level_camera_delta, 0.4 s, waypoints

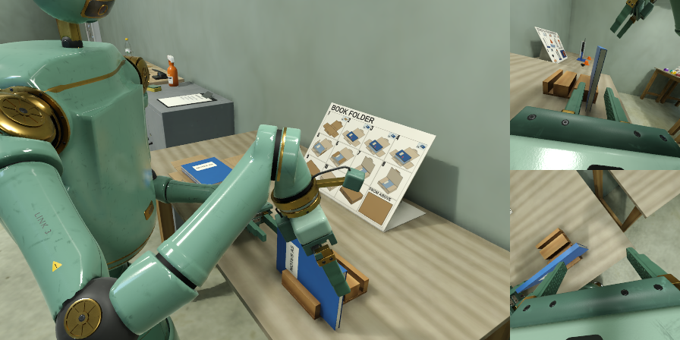R 117 374 445, 43 90 4, 10 0 -99, 110. L 34 506 704, 51 0 -86, -86 0 -51, 36. Base. Camera 592, 0 43 90, 100 1 0

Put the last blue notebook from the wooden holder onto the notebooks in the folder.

R501500499 L549501414500501500500 B500500500
